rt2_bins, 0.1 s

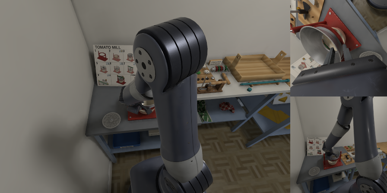R 448 69 162, 38 -27 -89, -72 52 -46, 28. Base. Head -12 51. Camera 15 138 777, 62 -13 -78, -21 -98 0

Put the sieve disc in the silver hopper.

0 126 130 134 128 128 128 190 128 128 128 128 128
